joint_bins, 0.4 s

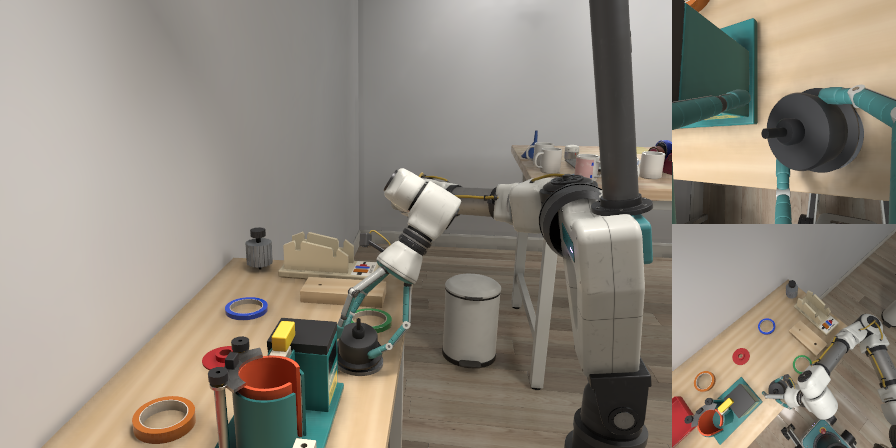R joints 88 40 -68 136 -117 87 36, 475 16 68, 49 34 -80, -43 -71 -56, 77, tips 0 -44 199, 40 22 199, -40 22 200. Torso joints 218. Base. Camera 285 955 596, 22 -93 -30, -98 -22 -2

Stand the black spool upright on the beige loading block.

133 172 149 134 158 114 117 91 128 128 128 127 128 128 130 128 128 128 128 128 128
